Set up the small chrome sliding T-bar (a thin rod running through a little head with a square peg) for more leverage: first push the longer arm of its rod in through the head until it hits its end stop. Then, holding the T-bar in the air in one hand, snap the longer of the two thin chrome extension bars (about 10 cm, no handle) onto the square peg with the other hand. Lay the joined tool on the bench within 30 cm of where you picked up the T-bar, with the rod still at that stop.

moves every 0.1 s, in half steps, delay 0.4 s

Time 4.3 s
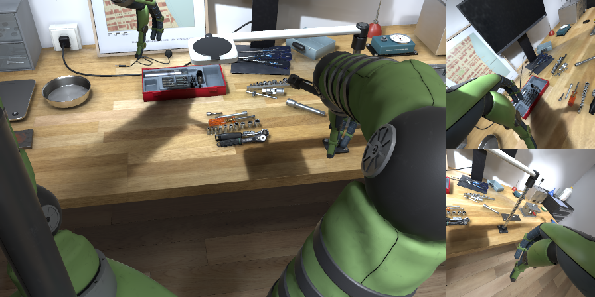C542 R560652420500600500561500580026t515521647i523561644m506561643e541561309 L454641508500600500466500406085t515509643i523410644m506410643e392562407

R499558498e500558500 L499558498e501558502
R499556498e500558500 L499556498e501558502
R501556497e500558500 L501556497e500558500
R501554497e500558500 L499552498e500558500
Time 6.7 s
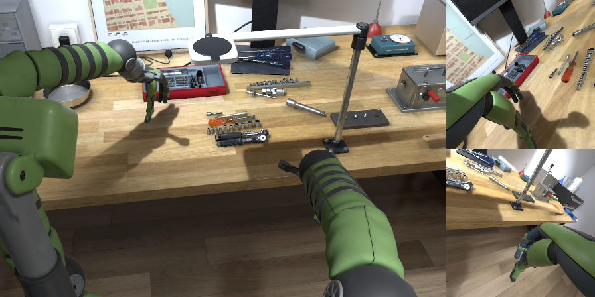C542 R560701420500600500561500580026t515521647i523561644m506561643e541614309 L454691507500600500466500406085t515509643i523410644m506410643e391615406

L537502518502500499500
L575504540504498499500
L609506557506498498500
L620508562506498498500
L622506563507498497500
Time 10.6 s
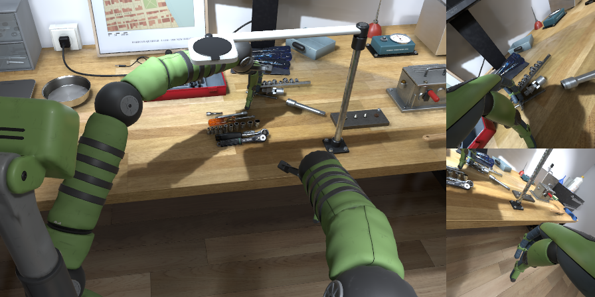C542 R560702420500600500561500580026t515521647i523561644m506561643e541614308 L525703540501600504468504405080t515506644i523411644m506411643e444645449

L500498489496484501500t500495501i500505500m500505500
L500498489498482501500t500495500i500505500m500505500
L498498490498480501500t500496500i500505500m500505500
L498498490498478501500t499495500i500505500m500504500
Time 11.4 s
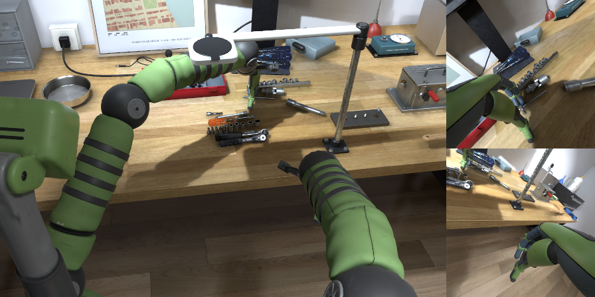C542 R560702420500600500561500580026t515521647i523561644m506561643e541614309 L525703537500600501484501401056t516493646i523423644m506423643e448645447

L498498490498468501500t500497500m500504500
L500498489497470499500m500504500
L499496492500472500500i500501500m500499500
L502494499t500495501i500505500m501500500
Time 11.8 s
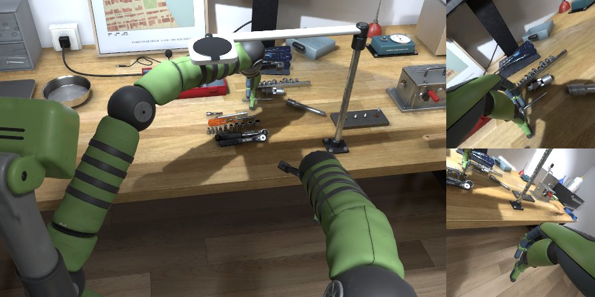C542 R560702420500600500561500580026t515521647i523561644m506561643e541614309 L525703536500600499501499400042t515485646i523429644m506429643e453646445

L505492507500490500500t500498500i500502500m500502500
L514490514498502501500i500505500m500504500
L522488519496510500500t499498499i500507500m500504500
L526490518i500505500m500504500
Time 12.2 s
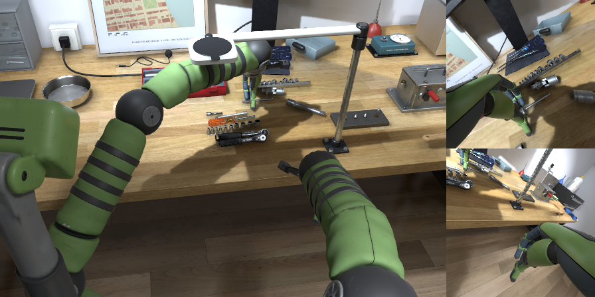C542 R560702420500600500561500580026t515521647i523561644m506561643e541614308 L525703535500600498516498401040t515484647i523427644m506431643e456647444

L525492514t500498500i500505500m500504500
Lt500499500i500501500m500499500
L508496503t500496500i500503499m500501500
Lt500501500i500502500m500502500
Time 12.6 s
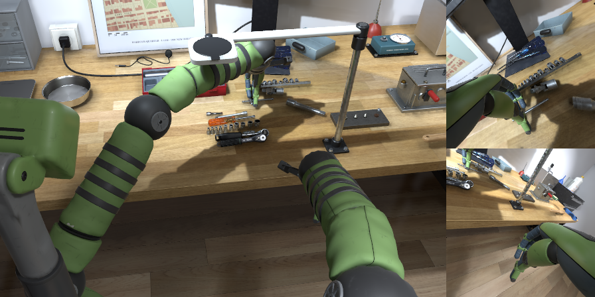C542 R560702420500600500561500580026t515521647i523561644m506561643e541614308 L528702537500600497514497401029t515479647i523435644m506435643e462654446

Lt500499500m500501500
Lt500502500i500501500m500502500
Li500501500
L499498498t500497500i500502500
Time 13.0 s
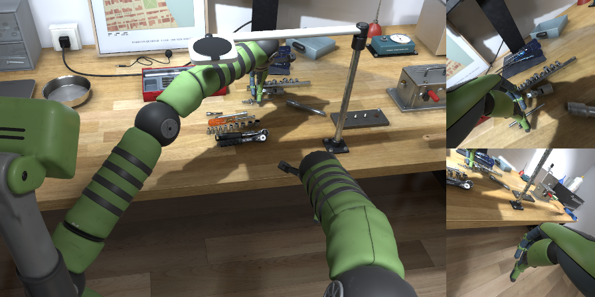C542 R560702420500600500561500580026t515521647i523561644m506561643e541614308 L530701538500600496513496401024t515476647i523438643m506437643e465658447

L500502500500498500500i500504500m500504500
L501504502500494500500t500498500i500501500m500501500
L500508504500492500500t500494500i499503499m500502500
L500510504500492500500t500499500i500500501m500499500
L500510504502492499500t500497500i500502500m500501500
L500510504502492499500t500502500m500502501
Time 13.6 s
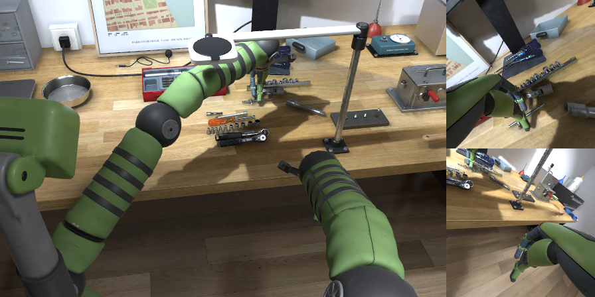C542 R560702420500600500561500580026t515521647i523561644m506561643e541614308 L530701539500600496514496401019t515475647i523442644m506441643e465658447

L501506502500492500500i500501500m500502500
L500504500500496500500
hold
hold
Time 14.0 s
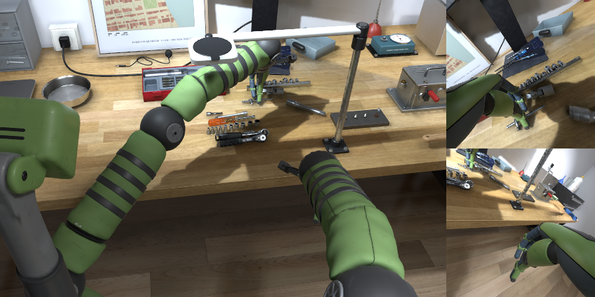C542 R560702420500600500561500580026t515521647i523561644m506561643e541614308 L530703540500600497518497402015t515472647i523443644m506442643e467661448

hold
hold
L499500498
Lt500501500
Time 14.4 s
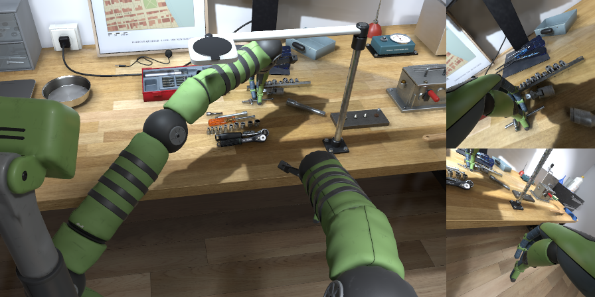C542 R560702420500600500561500580026t515521647i523561644m506561643e541614308 L531704540501600497521497402016t515474647i523443644m506443643e468663448

L499502498
hold
hold
hold
L497502499
L497504499
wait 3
L497502499
L496500500t500498499i500503500m500502500
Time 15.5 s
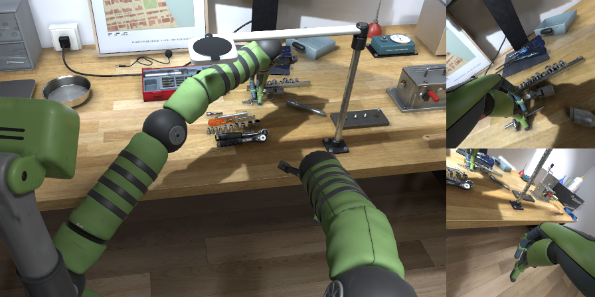C542 R560702420500600500561500580026t515521647i523561644m506561643e541614308 L531704540501600497521497402016t515475647i523444644m506443643e468663448

L494500500t500495499i500505500m500504500
Li500505500m500504500
Lt500495499i500505500m500504500
Lt500495499i500505500m500504500
Lt499500500i500501500m500504500
Lt500498500i500502499m500500499
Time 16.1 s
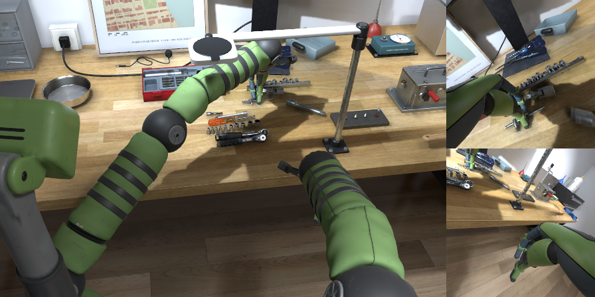C542 R560702420500600500561500580026t515521647i523561644m506561643e541614309 L530704540501600497521497402008t515470646i523447644m506446643e468663448

Lt500494500i499504498m500501499
Lt501491500i499505498
Li499504498
hold
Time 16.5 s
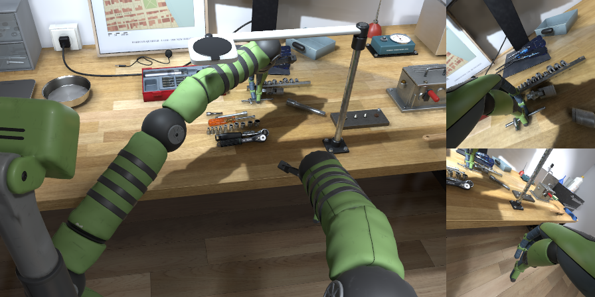C542 R560702420500600500561500580026t515521647i523561644m506561643e541614309 L530704541501600497521497402003t515468646i523450644m506449644e468663448

hold
L483500496
L469500490500502500500m500502499
L448500481500506500500
L436500471500510500500
L426502464500512500500
L419502462500512500500
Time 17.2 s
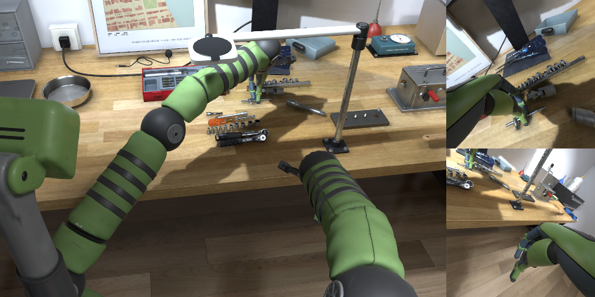C542 R560702420500600500561500580026t515521647i523561644m506561643e541614308 L529704540501600497521497402002t515466646i523451644m506449644e467662448

L411502467
L398500474
L392502479e409446479
L389500482
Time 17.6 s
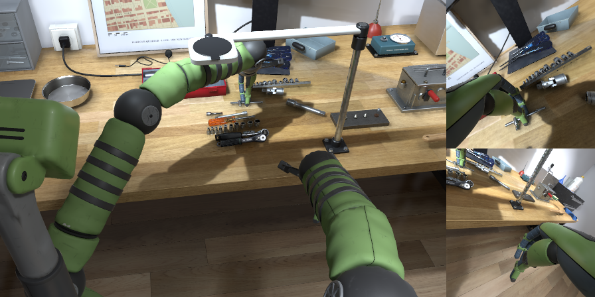C542 R560702420500600500561500580026t515521647i523561644m506561643e541614308 L520704536500600497516497401001t515466646i523451644m506449643e455648445

L387502485
L387500485
L385500484
L387500483
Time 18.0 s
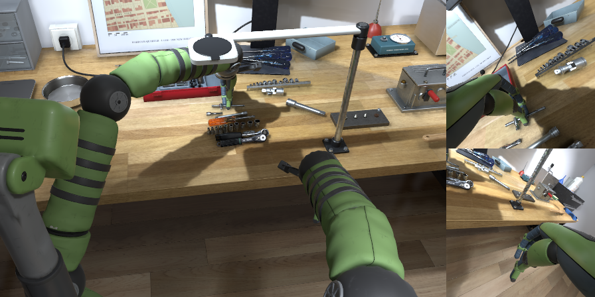C542 R560702420500600500561500580026t515521647i523561644m506561643e541614309 L502704532501600497513497401001t515466646i523451644m506449643e436634440

L387502479498502501500
L392502475500504500500
L395502460500508500500
L406500448500516500500
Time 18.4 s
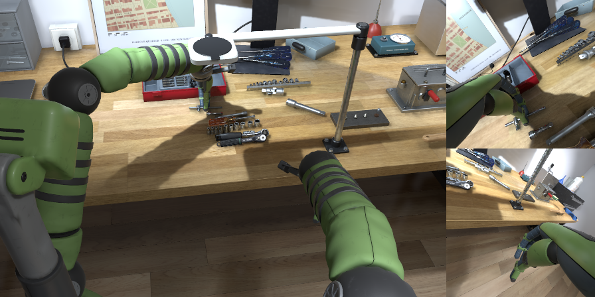C542 R560702420500600500561500580026t515521647i523561644m506561643e541614309 L484704530501600497513497401001t515466646i523451644m506449643e423627435

L430500433499526503500
L455500425499536503500
L480500418500544500500
L492500417500548500500
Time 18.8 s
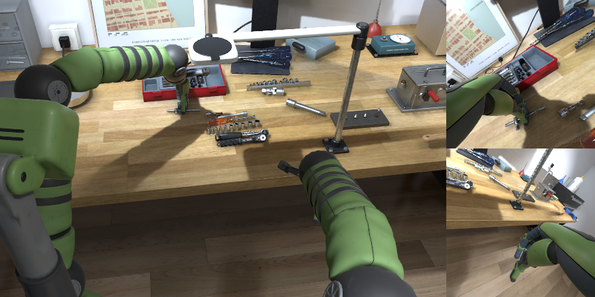C542 R560702420500600500561500580026t515521647i523561644m506561643e541614309 L468704524501600497509497400001t515466646i523450644m506449643e411622427

L498500415500550500500
L502500414500550500500
L502502414500550500500
L502502416498550501500
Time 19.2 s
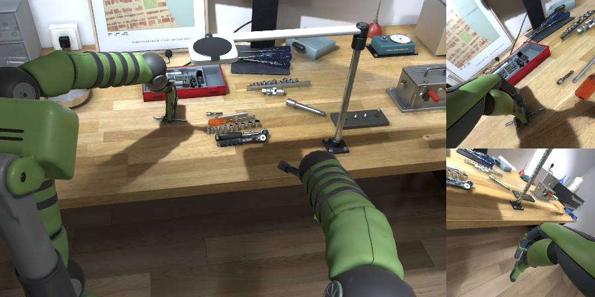C542 R560702420500600500561500580026t515521647i523561644m506561643e541614309 L462704514500600497491497400001t515466646i523450644m506449643e403618420

L502500416498550501500
L502500416498552501500
L502500416500552500500
L502500416500552500500
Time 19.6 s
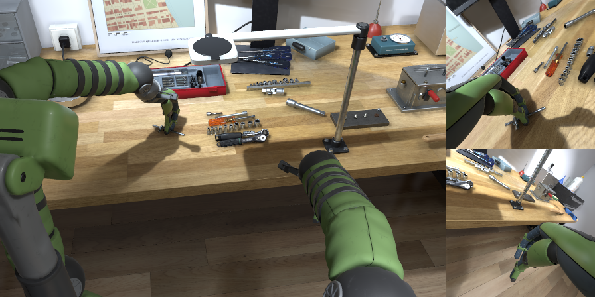C542 R560702420500600500561500580026t515521647i523561644m506561643e541614309 L462704501499600498465497407001t515466646i523450644m506448643e395616411

L504500415500552500500
L504500415500550500500
L505502417499538498500
L508500420
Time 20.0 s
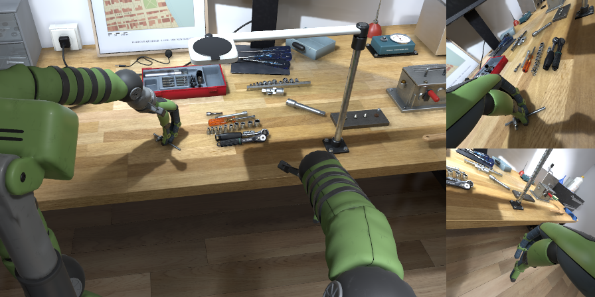C542 R560702420500600500561500580026t515521647i523561644m506561643e541614309 L462704486498600498438497422001t515466646i523450643m506448643e388614401

L509500422498512501500
L509500428t502495499i499502499m500502499
L507502446t501498500i500501500m500501500
Lt500501500i500499500m500499500
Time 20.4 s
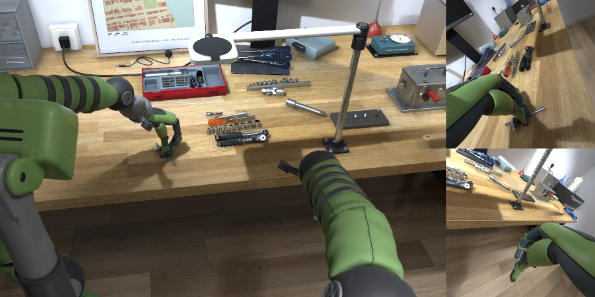C542 R560702420500600500561500580026t515521647i523561644m506561643e541614309 L463704473498600499422497437001t515466646i523451643m506448643e383615394

Li500499500m500498500
Lt500502501i500498500m500498500
Lt500503501i500497500m500497500
Lm500498500
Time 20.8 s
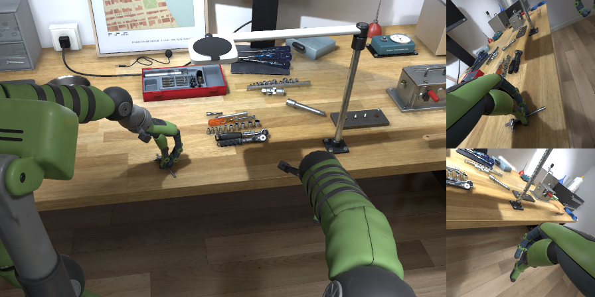C542 R560702420500600500561500580026t515521647i523561644m506561643e541614309 L464704464497600498421497439003t515467646i523450644m506448644e380615389

L502500499t501503500i500498500m500500499
Lt501506500i500497500m500499500
L502496499t501512500i500494500m500496500
L502494499t501513500
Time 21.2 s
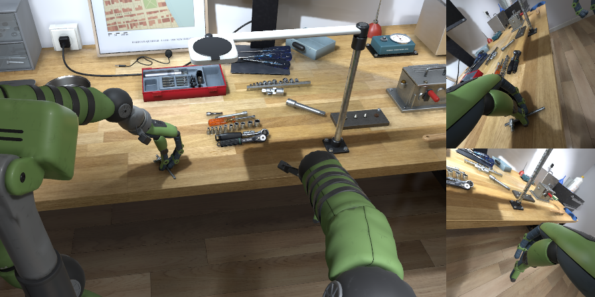C542 R560702420500600500561500580026t515521647i523561644m506561643e541614309 L464704464497600498421496439006t514468647i523448643m506445644e380615389

L500492500t501511499
hold
Lm500499500
Lt500499500
Lt499498500
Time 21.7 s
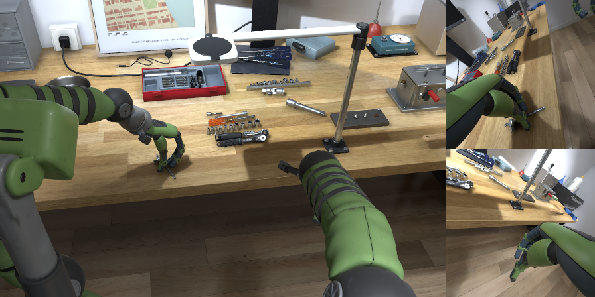C542 R560702420500600500561500580026t515521647i523561644m506561643e541614309 L464704463497600498421496439021t515477647i523442643m506442643e380615389

Lt499498500
hold
Lt500499500
L501488497502492499500t500506500i500493500m500494500
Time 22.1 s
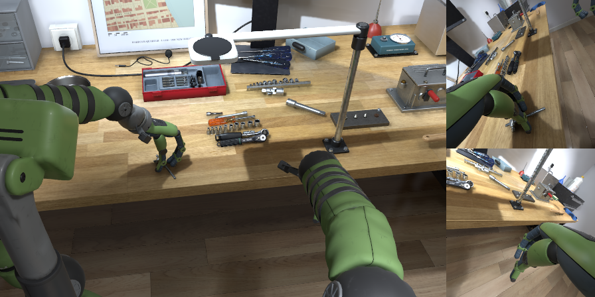C542 R560702420500600500561500580026t515521647i523561644m506561643e541614309 L464703464497600498421496439024t515479647i523441643m506440643e380615389

L501470497502478499500t500512499i500488500m500488500
L500462496504464499500t500516499i500484500m500484500
L498468494504456499500t500518498i500483500m500483500
L498482494504454499500t500518497i500483500m500483500
L498492494502454499500t500518497i500483500m500483500
L500496494502452499500t500514500i500488500m500488500
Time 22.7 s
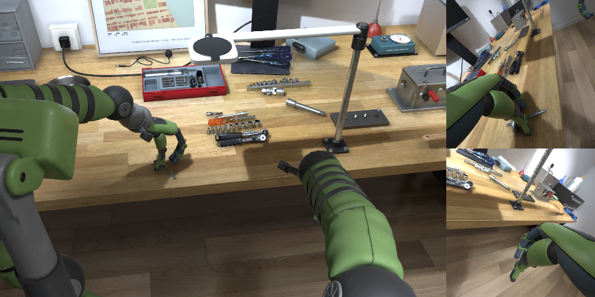C542 R560702420500600500561500580026t515521647i523561644m506561643e541614309 L464701464497600498424497435040t515486646i523431643m506431643e380615388

L500498494504452499500m500493500
L500498494504452500500
L499498492504452500500
L500498494504452499500
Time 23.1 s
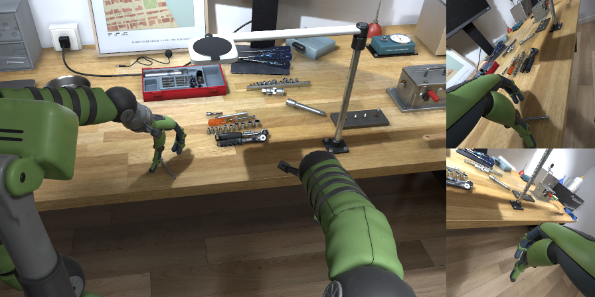C542 R560702420500600500561500580026t515521647i523561644m506561643e541614309 L464698463498600499443498418084t515508644i523409644m506409644e381614382

L500498494504452499500
L500498494504454499500
L500498494504454499500
L498498494504452500500
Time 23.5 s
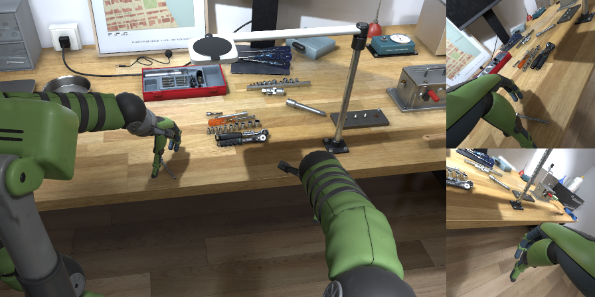C542 R560702420500600500561500580026t515521647i523561644m506561643e541614309 L464698462498600501470500405094t515514645i523406644m506405644e386612380

L498498494503452501500
L500498494502452499500
L500498494502454499500
L499498492504454499500
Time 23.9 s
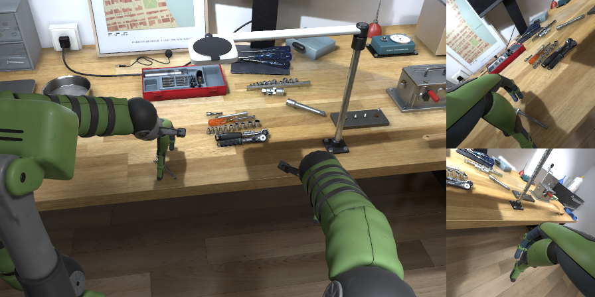C542 R560702420500600500561500580026t515521647i523561644m506561643e541614309 L464698461499600502492502400094t515514645i523406644m506405644e388612380

L499498492504454500500
L499496492504452500500
L498498494503452501500
L498498494503452501500
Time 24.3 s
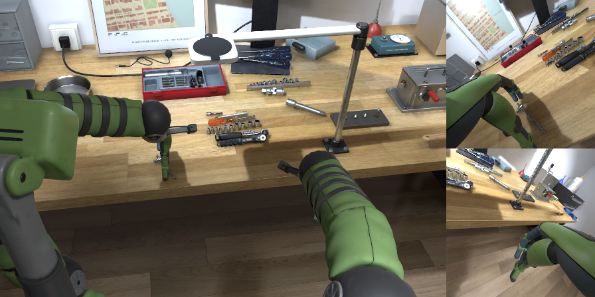C542 R560702420500600500561500580026t515521647i523561644m506561643e541614309 L464698461498600503521503402094t515514645i523406644m506405644e391611387

L500498494502454499500
L500498494502462499500
L500498496502476499500
L499498496
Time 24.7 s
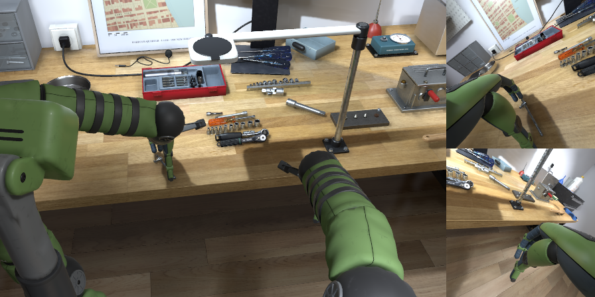C542 R560702420500600500561500580026t515521647i523561644m506561643e541614309 L464698460497600504543505410094t515514645i523406644m506405644e393612393

hold
hold
hold
R492524507499484498500 L504510509500506500500t500501499i500497500m500497500
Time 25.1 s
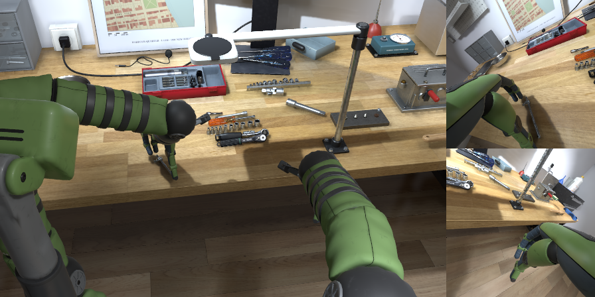C542 R560702420500600500561500580026t515521647i523561644m506561643e541614309 L464698459497600504560505420094t515514645i523406644m506405644e395613402

R483550517499470496500 L507522519500510500500t500504498
R475572524499458496500 L507532519500510500500
R471576526499456498500 L504534511i500499500
R477556517499466498500 L501524504
hold
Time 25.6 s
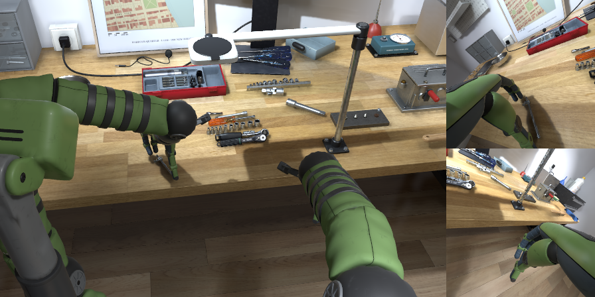C542 R559703421500600500558500582026t515521647i523561644m506561643e541614309 L464698460497600505559506420097t515515644i523404644m506403644e395613403

R493510503 Lt500499499
hold
hold
hold
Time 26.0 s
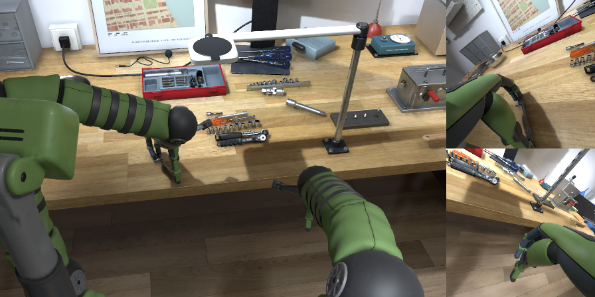C542 R556715425502600499538500593026t515521647i523561644m506561643e544616316 L465703462497600505556506418100t515518643i523402644m506402644e396614407

hold
R487524505503484501500 Lt500499500i500503500m500503500
R473550512503470501500 Lt500498502i500505500m500505500
R461572517503458503500 L498498501t500496500i500505500m500505500
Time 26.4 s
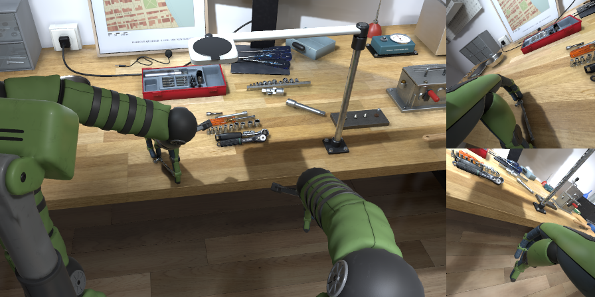C542 R555715425502600499537500593026t515521647i523561644m506561643e544616316 L465704462497600505556506418099t515516643i523402644m506402644e396614407

R453580518503454503500 L497498503t500494499i500505500m500505500
R448578515506452504500 L495500504i500505500m500505500
R442578511509452507500 L495500504i500505500m500505500
R439576508510452509500 L494500502t500498500i500501500m500501500
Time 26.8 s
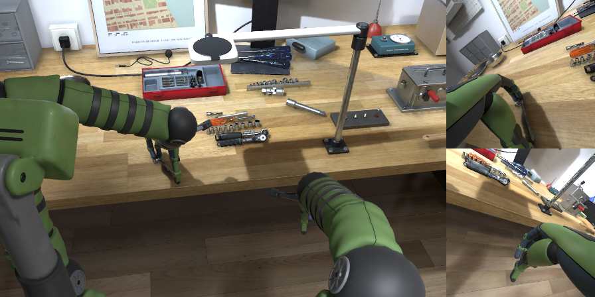C542 R552721427502600500525500597026t515521647i523562644m506561643e546617319 L465704462497600505556505418093t515514644i523407644m506407644e396614407

R434572508512454510500 L497500503t501496503i500503500m500501500
R431568505515454511500 L495498504t500497504i500504500
R429564503516456513500 L495498504t500496501m500502500
R427558500519456516500 L493500505t501493499i499504500m500502500
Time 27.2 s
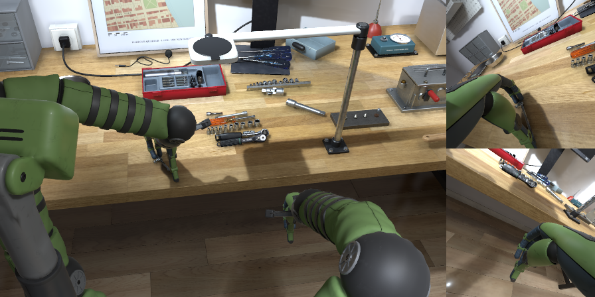C542 R543734429498600503499497600026t515521647i523562644m506561643e552621327 L464704463497600504556505418085t515511643i523411644m506412644e396614407

R424552497520458518500e582570529 L495500504t501492500m500503500
R423542495522460519500e575570527 L495500504t501492500i500504500m500503500
R421536494525462521500e567568530 L495498504t500493501i500504500m500503500
R421530494526464522500e561570531 L495498504500500500500t500494501i500504500
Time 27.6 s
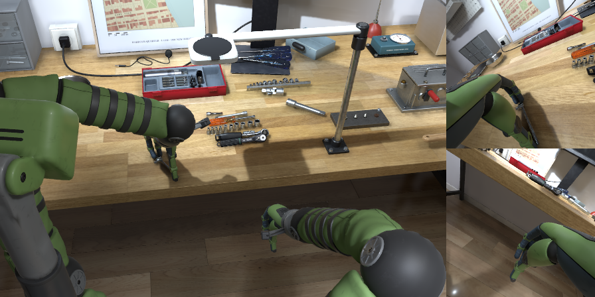C542 R532745430490599510475488596026t515521647i523562644m506561643e563629333 L464703464497600504556505418080t515509646i523415644m506413644e396614406

R420524492528466524500e554570531 L495498504t500495501i500504500m500503500
R420516492528468524500 L495498504t500493501i500506499m500506499
R423510489531470525500 L495498504t500493501i500506499m500506499
R426502490531472527500 L495498504t500493500i500506499m500505499
